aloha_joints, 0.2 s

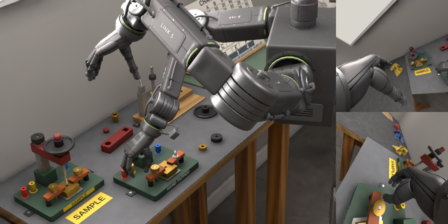R joints 86 4 -115 91 46 -45 71, 483 128 69, 0 0 -100, 76 64 0, 29, tips 15 21 104, 20 62 105, 5 62 105, -8 34 55, -18 33 50. L joints 164 67 -129 113 101 -81 40, 442 312 471, 0 0 -100, -100 0 0, 81, tips 13 10 103, 18 -89 104, 3 -90 105, -11 -90 102, -24 -88 86. Torso joints 796. Base. Camera 4 1350 1010, 26 -83 -50, -96 -26 -7
[2.869, 1.171, -2.254, 1.964, 1.765, -1.415, 0.697, 1.00, 0.013, 0.010, 0.103, 0.018, -0.089, 0.104, 0.003, -0.090, 0.105, -0.011, -0.090, 0.102, -0.024, -0.088, 0.086, 1.504, 0.078, -2.005, 1.584, 0.807, -0.793, 1.244, 0.36, 0.015, 0.021, 0.104, 0.020, 0.062, 0.105, 0.005, 0.062, 0.105, -0.008, 0.034, 0.055, -0.018, 0.033, 0.050, 0.796, 0.000, 0.000, 0.000]

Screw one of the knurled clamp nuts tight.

[2.873, 1.176, -2.254, 1.967, 1.765, -1.418, 0.696, 1.00, 0.013, 0.010, 0.103, 0.018, -0.089, 0.104, 0.003, -0.090, 0.105, -0.011, -0.090, 0.102, -0.024, -0.088, 0.086, 1.509, 0.147, -2.008, 1.658, 0.771, -0.798, 1.257, 0.38, 0.013, 0.018, 0.104, 0.020, 0.062, 0.105, 0.005, 0.063, 0.105, -0.008, 0.034, 0.055, -0.018, 0.033, 0.050, 0.796, 0.000, 0.000, 0.000]
